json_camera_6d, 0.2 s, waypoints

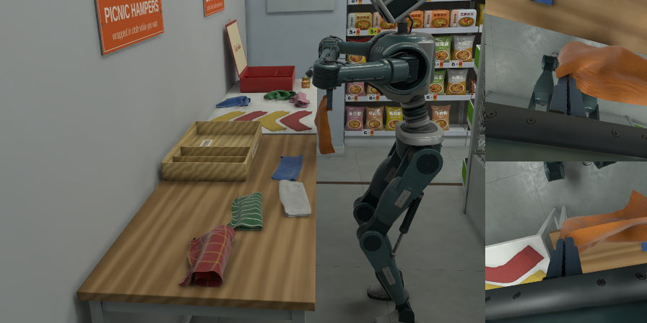R 378 -293 2258, 5 94 33, -14 33 -93, 2. L 353 -231 2090, 4 94 33, 14 -33 93, 2. Base. Camera 706, -4 -94 -34
{"right": {"position": [0.378, -0.293, 2.258], "rotation": [0.989, 0.000, -0.150, -0.141, 0.333, -0.932], "gripper": 0.002}, "left": {"position": [0.353, -0.231, 2.090], "rotation": [-0.990, -0.007, 0.141, 0.135, -0.333, 0.933], "gripper": 0.002}, "base": [0.000, 0.000, 0.000]}

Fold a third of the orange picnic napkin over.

{"right": {"position": [0.377, -0.271, 2.267], "rotation": [0.989, 0.000, -0.148, -0.140, 0.333, -0.933], "gripper": 0.001}, "left": {"position": [0.352, -0.208, 2.099], "rotation": [-0.990, -0.007, 0.140, 0.134, -0.334, 0.933], "gripper": 0.000}, "base": [0.000, 0.000, 0.000]}
